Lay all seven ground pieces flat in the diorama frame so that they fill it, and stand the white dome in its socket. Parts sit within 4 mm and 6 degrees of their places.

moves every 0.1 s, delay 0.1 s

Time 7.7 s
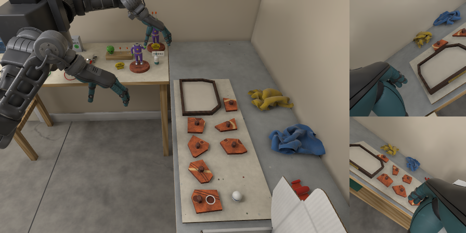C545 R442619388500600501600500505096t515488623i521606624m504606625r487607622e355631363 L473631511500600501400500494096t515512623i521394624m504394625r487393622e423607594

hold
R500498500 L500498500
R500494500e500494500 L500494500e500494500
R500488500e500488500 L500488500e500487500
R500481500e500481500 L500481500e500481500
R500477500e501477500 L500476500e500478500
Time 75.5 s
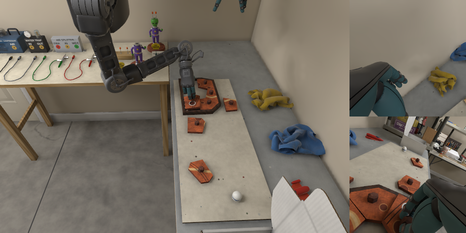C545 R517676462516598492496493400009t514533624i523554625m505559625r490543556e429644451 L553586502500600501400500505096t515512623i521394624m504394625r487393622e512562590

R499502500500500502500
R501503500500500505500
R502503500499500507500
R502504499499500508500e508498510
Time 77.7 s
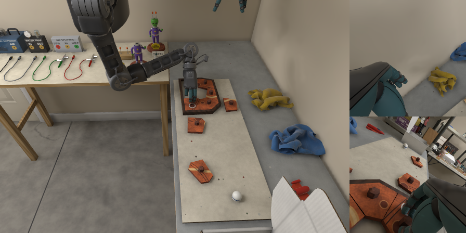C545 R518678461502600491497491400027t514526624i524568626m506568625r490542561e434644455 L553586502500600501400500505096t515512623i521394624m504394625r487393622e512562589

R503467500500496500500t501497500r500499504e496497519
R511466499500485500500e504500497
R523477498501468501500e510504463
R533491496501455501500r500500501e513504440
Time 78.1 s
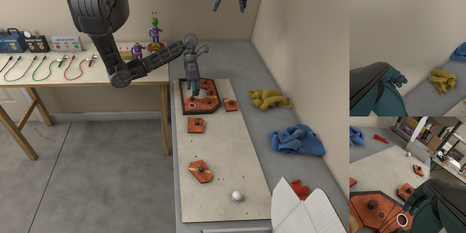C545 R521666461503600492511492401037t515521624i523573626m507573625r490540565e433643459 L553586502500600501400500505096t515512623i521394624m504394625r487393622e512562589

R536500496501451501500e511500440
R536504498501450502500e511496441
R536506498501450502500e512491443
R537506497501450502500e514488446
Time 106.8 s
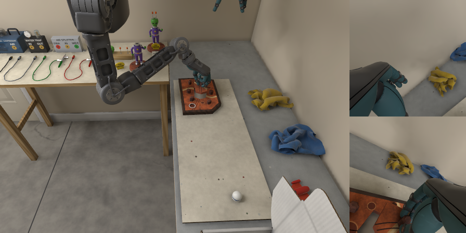C545 R529666474504600501594496466010t514532624i524557625m506557625r490543556e431643431 L553586502500600501400500505096t515512623i521394624m504394625r487393622e512562589

R499517503
R500508500501500500500
hold
hold
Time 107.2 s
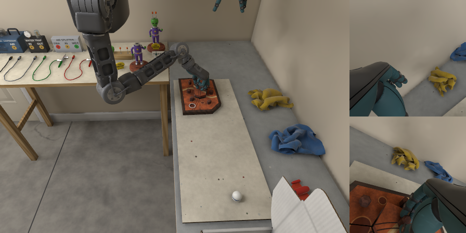C545 R529674476504600501594496465010t514532624i524557625m506557625r490543556e430644431 L553586502500600501400500505096t515512623i521394624m504394625r487393622e512562589

hold
hold
R501500501496503499500e508499497
R501500502493506497500e514498496
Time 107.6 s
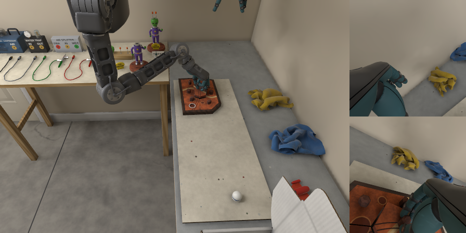C545 R529674476504600501593496464010t514532624i524557625m506557625r490543556e430644431 L553586502500600501400500505096t515512623i521394624m504394625r487393622e512562589

R501500503491505495500t502513496
R499501503492502495500
R498503502495500497500
R499503501
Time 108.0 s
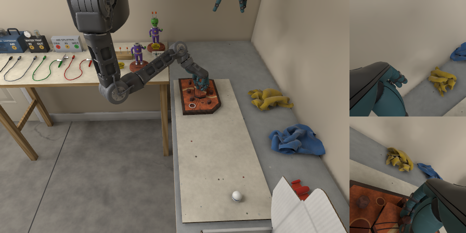C545 R529674476510599489591486460010t514532624i524557625m506557625r490543556e433643431 L553586502500600501400500505096t515512623i521394624m504394625r487393622e512562589

R499502502
R498501503
R498501503
R499502500501500501500
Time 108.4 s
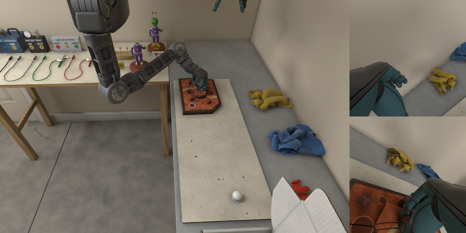C545 R529675477511599489591486461010t514532624i524557625m506557625r490543556e433643431 L553586502500600501400500505096t515512623i521394624m504394625r487393622e512562589

R500504499504500503500
R501505499506500504500
R502506498506500504500
R502506498506500504500
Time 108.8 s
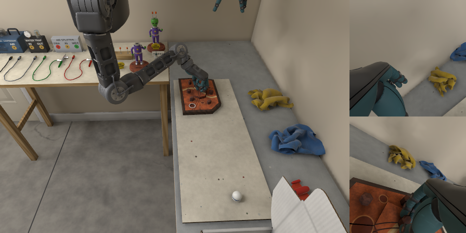C545 R529677477507600494591491460010t514533624i524557625m506557625r490543556e433643431 L553586502500600501400500505096t515512623i521394624m504394625r487393622e512562589

R501505498505500504500
R501504498
R501502499501500501500
Rt503512496i498490496
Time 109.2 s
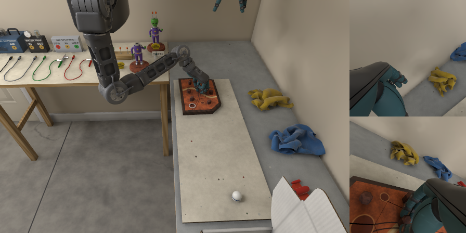C545 R530679476503600499591497460010t514533624i524557625m506557625r490543556e433643431 L553586502500600501400500505096t515512623i521394624m504394625r487393622e512562590

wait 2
Rt501507498i499495498m500498499
Rt500501500i500501500m500501500
Rt500498500i500503500m500503500
Rt500497500i500504500m500504500
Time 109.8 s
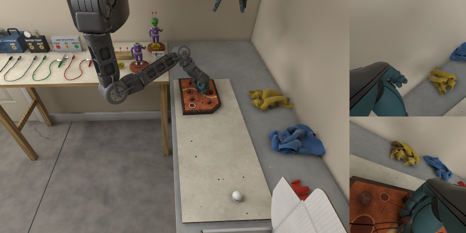C545 R530679476503600499591497460012t515531624i524558625m506557625r490543556e433643431 L553586502500600501400500505096t515512623i521394624m504394625r487393622e512562590

hold
hold
R500497499t500489500i500513500m500513500r500498504
R500491499t500487500i500517500m500518500r500497506
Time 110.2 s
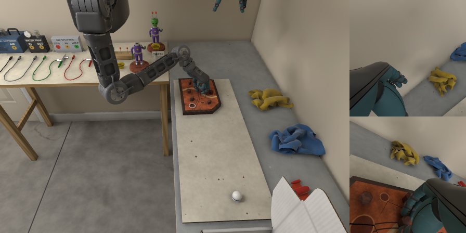C545 R530679476503600499591497460018t515528624i524562625m506561625r490543556e433643431 L553586502500600501400500505096t515512623i521394624m504394625r487393622e512562590

R500480499r500498507e506500498
R501468498r500499505e509499498
R502466485500501499500r500500504
R504474465499502499500m501500500
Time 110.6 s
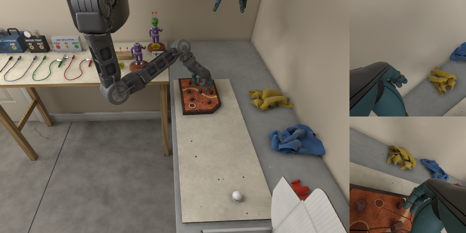C545 R530669475503600500591497460047t515516624i524578625m506578625r490540564e435643430 L553586502500600501400500505096t515512623i521394624m504394625r487393622e512562590

R505487445499503498500
R507496436499503498500
R507502434498503497500e485489462
R507504433498503497500e485486462
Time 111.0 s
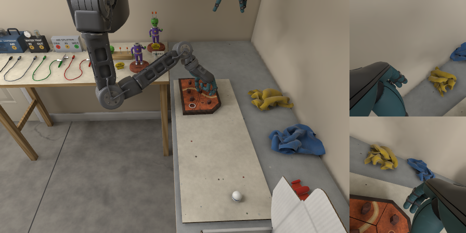C545 R532664454505600498590494456048t515516624i524578625m507578625r490540566e432641420 L553586502500600501400500505096t515512623i521394624m504394625r487393622e512562590

R507504432498504497500e485485465
R507503432498504497500
R507504434498503498500
R507503434498503498500
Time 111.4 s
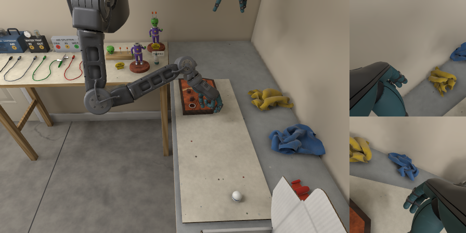C545 R535666427509599495587490452048t515516624i524578625m507578625r490540566e426635406 L553586502500600501400500505096t515512623i521394624m504394625r487393622e512562590

R508503433498503497500
R507504433498503497500e492483476
R507504433498503497500e494483477
R507503433498504497500e497484480
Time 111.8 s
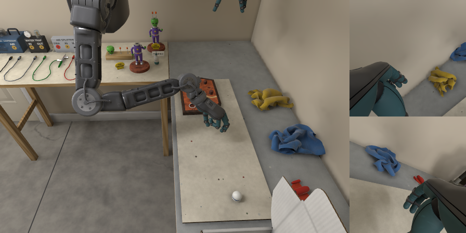C545 R538667400512599493585486449048t515516624i524578625m507578625r490540566e422629396 L553586502500600501400500505096t515512623i521394624m504394625r487393622e512562590

R507503433498504497500
R507504433498503497500
R507504433498503497500
R507503433498503497500
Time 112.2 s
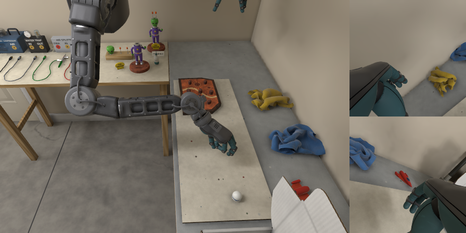C545 R542669372516598490582481446048t515516624i524578625m507578625r490540566e422623389 L553586502500600501400500505096t515512623i521394624m504394625r487393622e512562590

R508503434498504498500
R507503434498504498500
R506502443498503498500
R504502458498502498500e512490491
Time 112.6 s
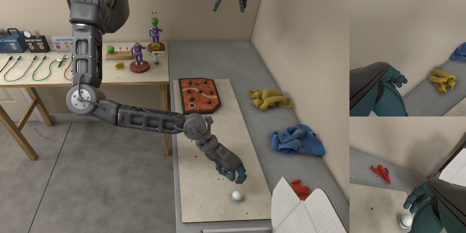C545 R545670346518597487578478442048t515516624i524578625m507578625r490540566e427618384 L553586502500600501400500505096t515512623i521394624m504394625r487393622e512562590

R503501476e508493495
R501501490
hold
hold
